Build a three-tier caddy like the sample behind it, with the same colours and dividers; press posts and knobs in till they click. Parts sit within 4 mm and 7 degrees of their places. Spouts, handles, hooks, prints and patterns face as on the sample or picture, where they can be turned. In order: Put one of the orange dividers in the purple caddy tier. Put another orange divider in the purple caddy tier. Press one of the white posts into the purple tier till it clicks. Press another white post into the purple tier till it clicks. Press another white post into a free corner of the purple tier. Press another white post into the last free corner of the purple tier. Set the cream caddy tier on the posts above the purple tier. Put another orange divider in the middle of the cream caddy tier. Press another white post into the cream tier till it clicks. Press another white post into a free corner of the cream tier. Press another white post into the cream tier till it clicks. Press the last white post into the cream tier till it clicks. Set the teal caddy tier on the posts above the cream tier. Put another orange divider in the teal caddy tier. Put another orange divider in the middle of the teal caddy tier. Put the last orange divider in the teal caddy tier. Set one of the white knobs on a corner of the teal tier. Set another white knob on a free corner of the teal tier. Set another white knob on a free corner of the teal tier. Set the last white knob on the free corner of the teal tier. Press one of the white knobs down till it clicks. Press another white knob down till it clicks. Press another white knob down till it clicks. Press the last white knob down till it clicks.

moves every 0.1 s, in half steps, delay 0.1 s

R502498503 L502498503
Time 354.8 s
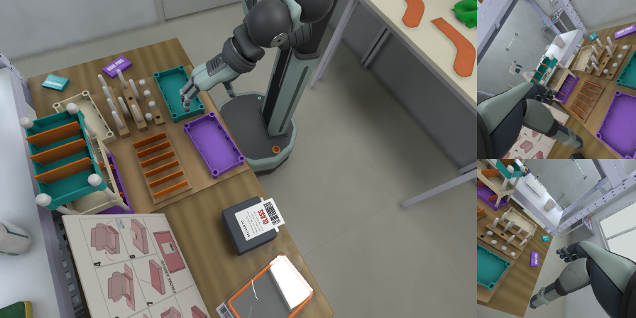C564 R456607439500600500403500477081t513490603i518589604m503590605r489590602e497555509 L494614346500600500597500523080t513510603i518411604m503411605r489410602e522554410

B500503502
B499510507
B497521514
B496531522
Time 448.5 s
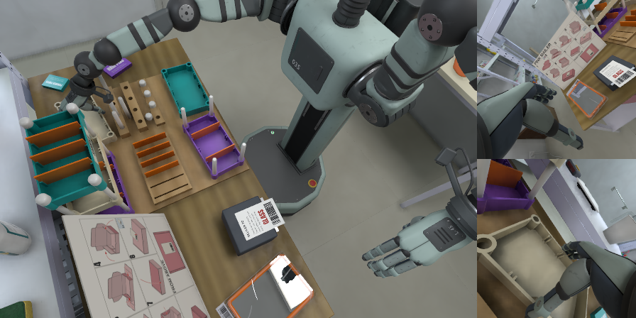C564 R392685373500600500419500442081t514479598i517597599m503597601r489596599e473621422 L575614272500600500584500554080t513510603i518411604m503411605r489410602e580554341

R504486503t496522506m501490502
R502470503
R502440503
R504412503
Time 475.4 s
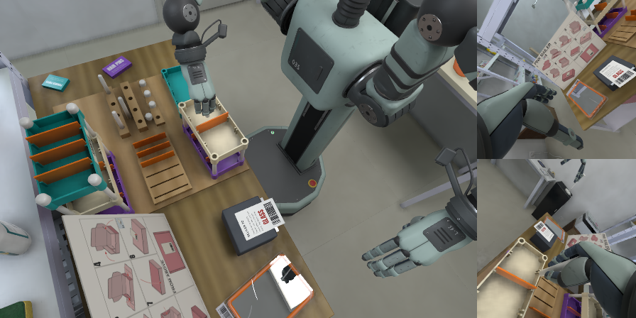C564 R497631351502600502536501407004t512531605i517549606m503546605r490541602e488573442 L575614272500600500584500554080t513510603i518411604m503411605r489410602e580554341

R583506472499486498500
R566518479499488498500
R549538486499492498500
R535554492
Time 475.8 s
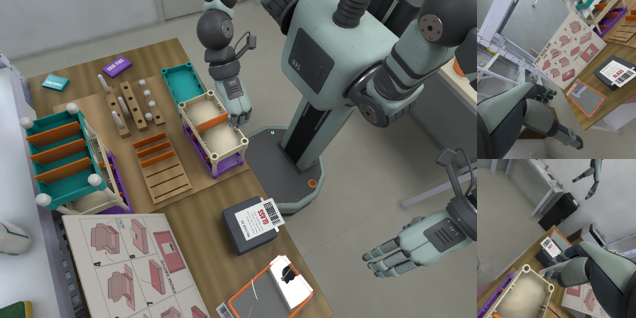C564 R513634345503600503545501411004t512531605i517549606m503546605r490541602e489573434 L575614272500600500584500554080t513510603i518411604m503411605r489410602e580554341

R520550498
R505536502
R500518504
hold
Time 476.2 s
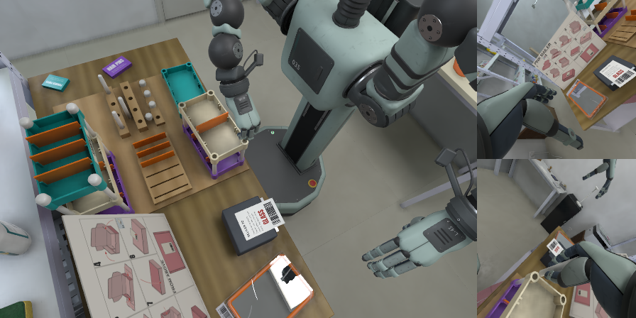C564 R517643344503600502546501411004t512531605i517549606m503546605r490541602e488576431 L575614272500600500584500554080t513510603i518411604m503411605r489410602e580554341

hold
R501498502
hold
hold
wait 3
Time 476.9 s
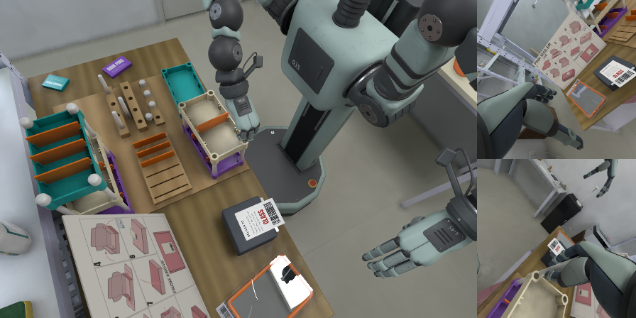C564 R517643344503600502546500411004t512531605i517549606m503546605r490541602e488576431 L575614272500600500584500554080t513510603i518411604m503411605r489410602e580554341

R498498505
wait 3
R501500502
R500504504501500502500
R502508508
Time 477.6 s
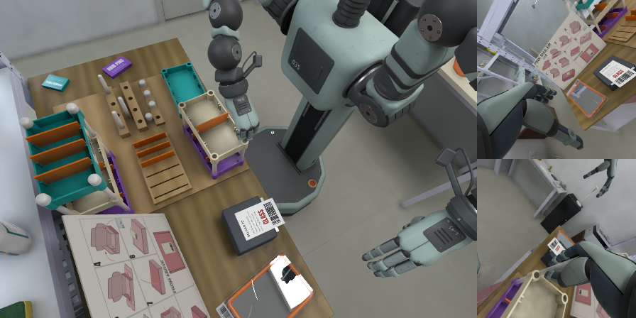C564 R516643344503600502546500411004t512531605i517549606m503546605r490541602e488576431 L575614272500600500584500554080t513510603i518411604m503411605r489410602e580554341

R501508511502500503500
R500508509
R500508504499500503500
R500510500
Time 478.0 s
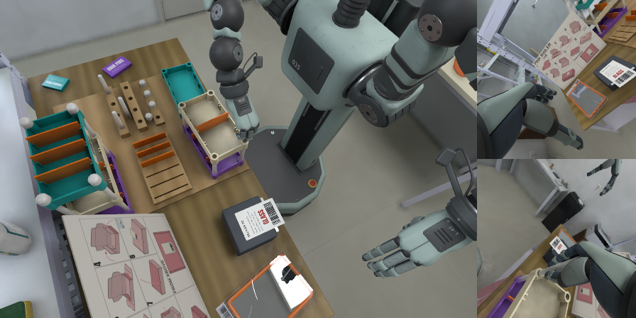C564 R516645345501600503545502411004t512531605i517549606m503546605r490541602e488576431 L575614272500600500584500554080t513510603i518411604m503411605r489410602e580554341

R501510497
R501508497
R500508500e493510492
R499508503e493510495
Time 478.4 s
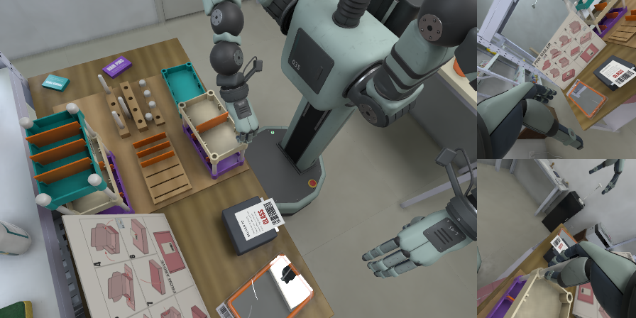C564 R516648344501600503546502411004t512531605i517549606m503546605r490541602e487577430 L575614272500600500584500554080t513510603i518411604m503411605r489410602e580554341

R500508504i500489496m500499500e495508496
hold
hold
hold
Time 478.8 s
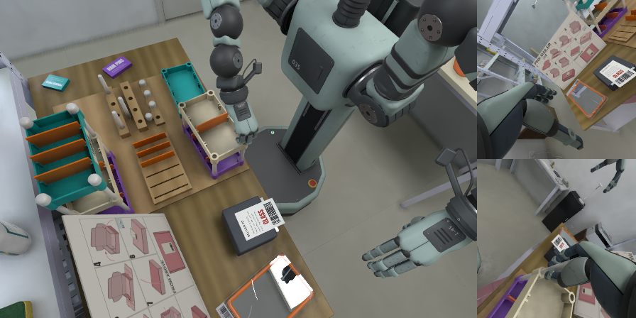C564 R516649345501600503546502411004t512531605i519549606m503546605r490541602e487578429 L575614272500600500584500554080t513510603i518411604m503411605r489410602e580554341

R501504502
R501510502t502509497i498492497
R500520504t501503499i499497499m500499500
R501530506t500499500i500501500m500501500
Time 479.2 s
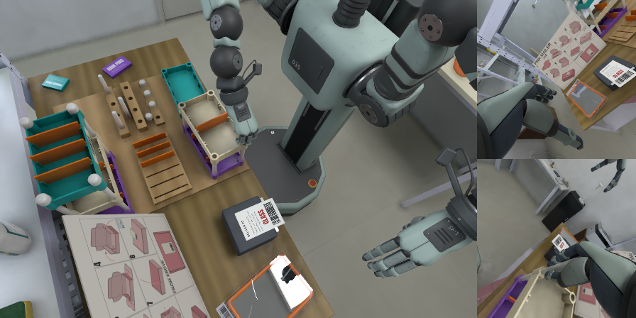C564 R516650344501600503545502411004t512530605i518549606m503545605r490541602e486578429 L575614272500600500584500554080t513510603i518411604m503411605r489410602e580554341

R501536506r500501500
R499540507i501502500m500502500r500502500
R496538509t501501499m500502500
R496538509t501499499i500504500m500504500r500504500
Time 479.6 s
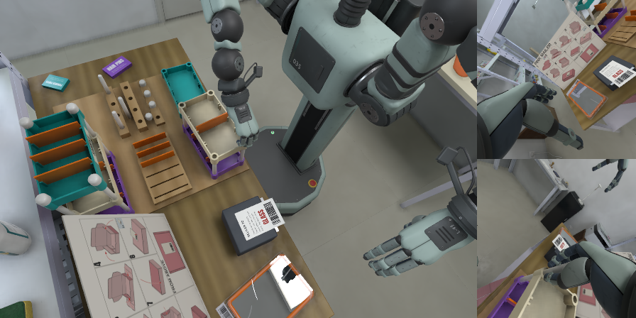C564 R517652344500600501546500411009t511527605i519550606m503547605r490542602e486579428 L576614272500600500584500554080t513510603i518411604m503411605r489410602e580554341

Rt501496499i500506500m500507500r500507500
Rt501493499i499508500m500510500r500511500
Rt501493499i499505500r500508500
Rt501497500r500509500
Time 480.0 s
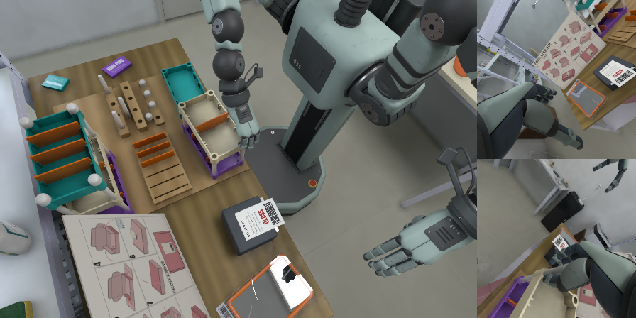C564 R517652344500600501546501411021t512522604i519557606m503555605r490551602e486579428 L576614272500600500584500554080t513510603i518411604m503411605r489410602e580554341

hold
Rt500502501
hold
hold
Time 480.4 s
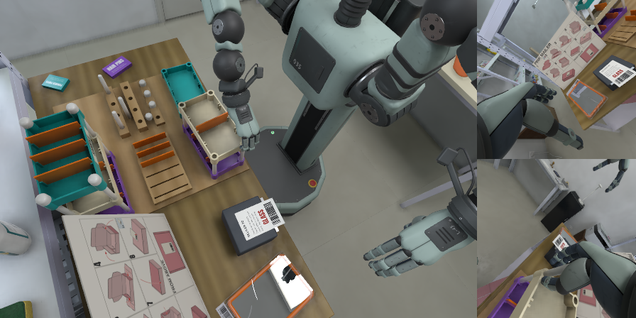C564 R517652344500600501546501411025t513520605i518558606m503558605r490557602e486579428 L576614272500600500584500554080t513510603i518411604m503411605r489410602e580554341

hold
R497514506
R500496500
R501482497m501500500
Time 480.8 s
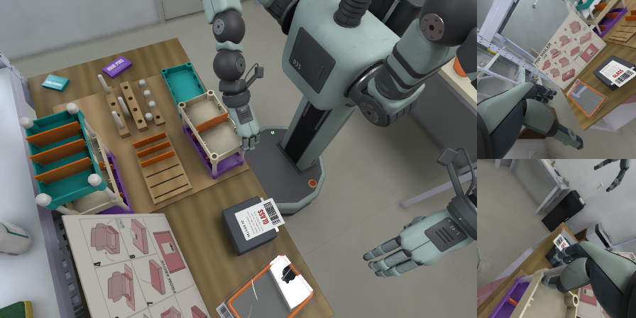C564 R518651344500600503546503411024t513521605i518558606m503558605r490558602e487578428 L575614272500600500584500554080t513510603i518411604m503411605r489410602e580554341

R500468500
R502442503
R503420505
R502408503500500500500e520472519
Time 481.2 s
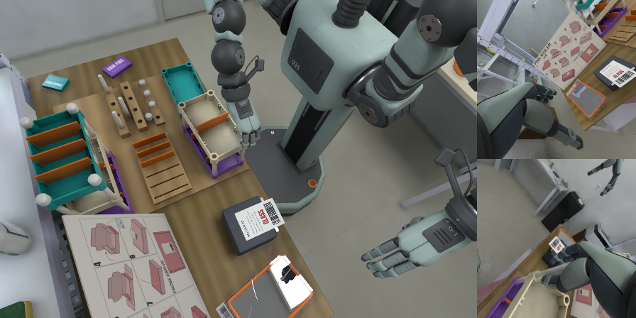C564 R517638344501600503545502411024t513521605i518558606m504558605r490558602e490574431 L575614272500600500584500554080t513510603i518411604m503411605r489410602e580554341

R497410504e519474517
R484432509500502500500e513482518
R469458518500504500500
R447490532500506500500
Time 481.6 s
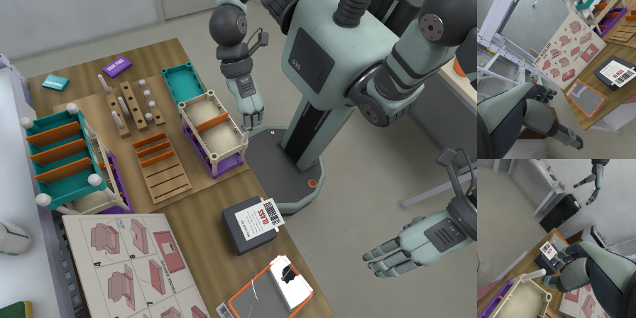C564 R514626345501600503544503410024t513521605i518558606m504558605r490558602e492570435 L575614272500600500584500554080t513510603i518411604m503411605r489410602e580554341

R427510541498510501500
R413524549498512501500
R409526551500512500500
R408528552500512500500
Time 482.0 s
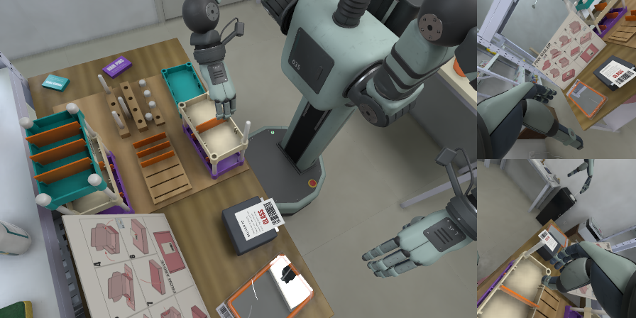C564 R497630354501600502537502407024t513521605i518558606m504558605r490558602e488573446 L575614272500600500584500554080t513510603i518411604m503411605r489410602e580554341

R408526552500514500500
R408526552498514501500
R408526552499512503500e481528536
R405526551501512502500
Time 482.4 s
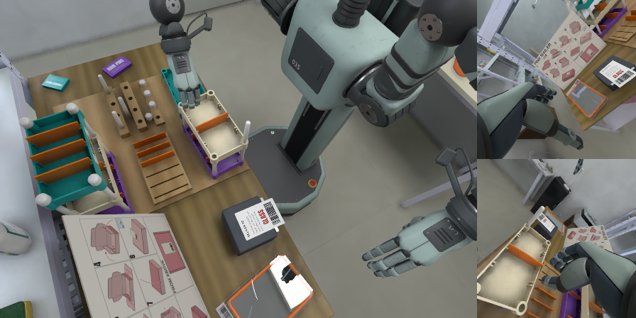C564 R474636366501600502527501404024t513521605i518558606m504558605r490558602e484578455 L575614272500600500584500554080t513510603i518411604m503411605r489410602e580554341

R405526551500512500500
R407526550498512501500
R407526550498514501500
R407526550501514502500
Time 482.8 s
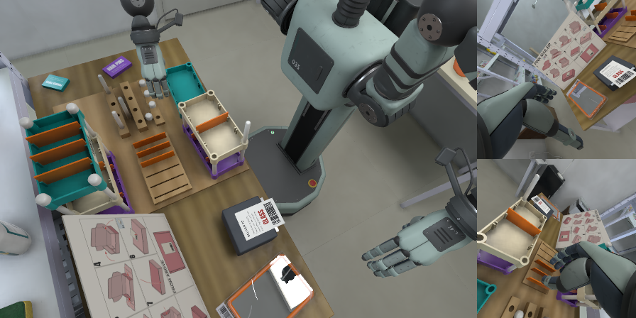C564 R456641375501600501519501402024t513521605i518558606m504558605r490558602e482582460 L575614272500600500584500554080t513510603i518411604m503411605r489410602e580554341

R409526551501512502500
R407526550501512502500
R407526550498514501500
R408526549498514501500
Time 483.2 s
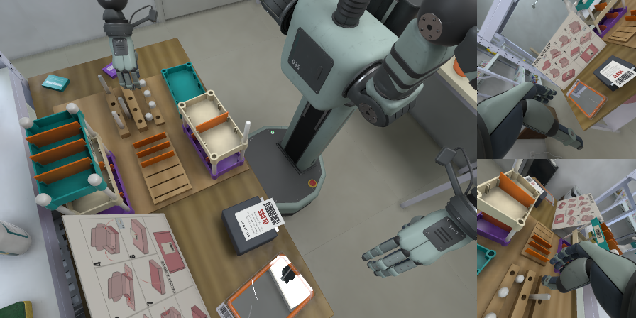C564 R436647385501600501510501400024t513521605i518558606m504558605r490558602e479587460 L575614272500600500584500554080t513510603i518411604m503411605r489410602e580554341

R408524552499512503500
R408524549501512502500
R410524548501512502500
R421522542501512502500
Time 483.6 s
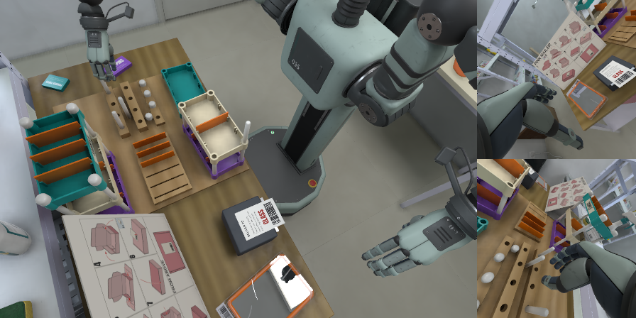C564 R416652396500600501500501400024t513521605i518558606m504558605r490558602e475593455 L575614272500600500584500554080t513510603i518411604m503411605r489410602e580554341

R435518536498510501500
R455518525498506501500
R472522516501504502500
R489524509
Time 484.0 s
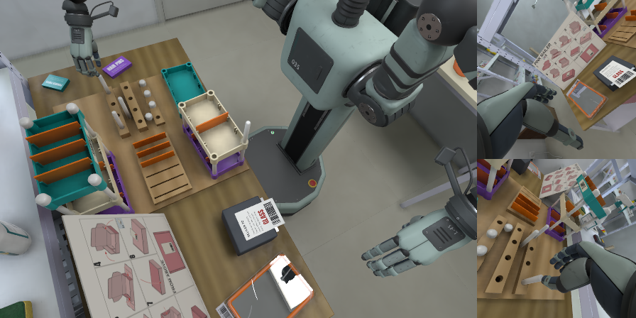C564 R405657402500600500495500400024t513521605i518558606m504558605r490558602e472601450 L575614272500600500584500554080t513510603i518411604m503411605r489410602e580554341

R499524503
R503516501
hold
hold
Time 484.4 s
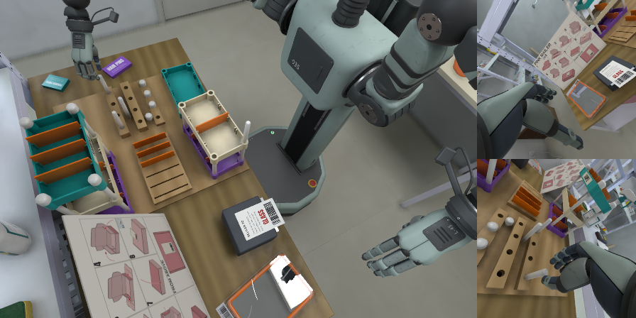C564 R405660402500600500495500400024t513521605i518558606m504558605r490558602e471603450 L575614272500600500584500554080t513510603i518411604m503411605r489410602e580554341

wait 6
R504498500
hold
R504498500
hold
hold
R503510501
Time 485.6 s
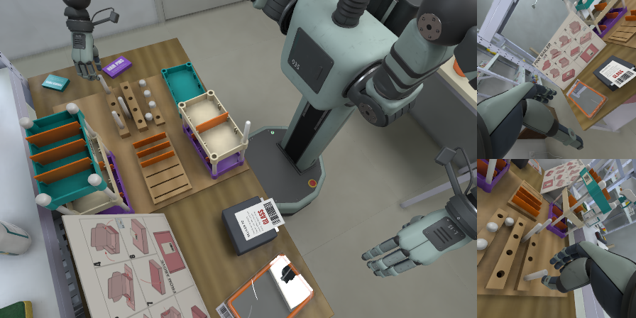C564 R405660402500600500495500400024t513521605i518558606m504558605r490558602e471602450 L575614272500600500584500554080t513510603i518411604m503411605r489410602e580554341

R503524501
R501544502
R501560502t500503500i500497500m500498500r500499500
R503568501t500506500i500493500m500495500r500495500
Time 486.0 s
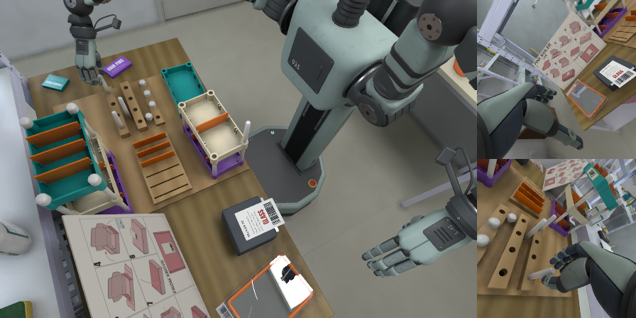C564 R404669402500600501495501400023t513522605i518557606m504558605r490558602e470607450 L575614272500600500584500554080t513510603i518411604m503411605r489410602e580554341

R504566500t500506500
R503550501t500506500i500493500m500495500r500495500
R503532501t500506500i500493500m500495500r500495500
R503514501t500506500i500493500m500495500r500495500
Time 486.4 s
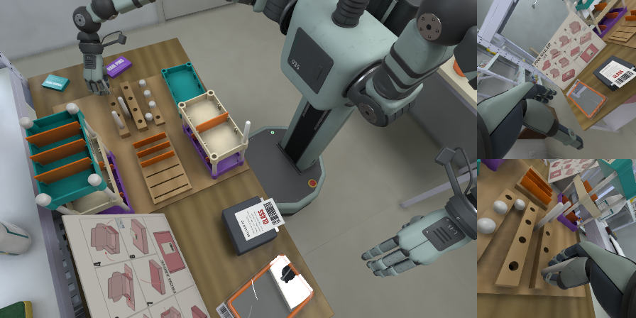C564 R404681402500600501495501400009t513528605i518549606m504551605r490551602e469613450 L575614272500600500584500554080t513510603i518411604m503411605r489410602e580554341

Rt500501499i499498499m500495500r500495500
R503500501m500495500r500495500
R503498501m500495500r500495500
R502486499m500495499r500495500
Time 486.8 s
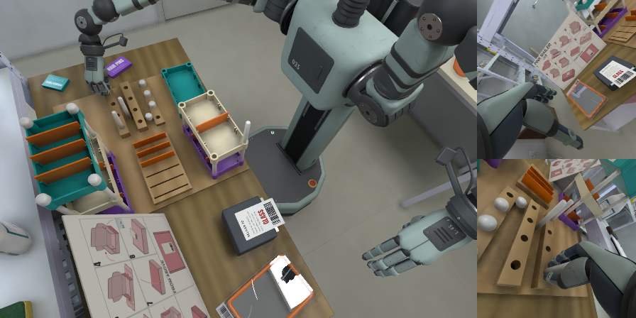C564 R405681402500600501495501400007t512527605i517549606m504546606r490545602e469614450 L575614272500600500584500554080t513510603i518411604m503411605r489410602e580554341

R503470501t500506499i500496499m500500499r500496500
R506442499t501511497i500493498m500500499
R509418495
R523406485m500498499
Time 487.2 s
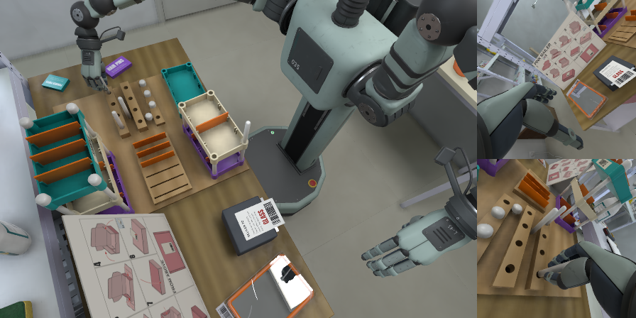C564 R405670401500600500495500400006t512529604i518548606m504546605r490542602e470607451 L575614272500600500584500554080t513510603i518411604m503411605r489410602e580554341

R542410469e517442509
R562426456499500498500
R576448444i499492498
R585466439t501510497i499492497
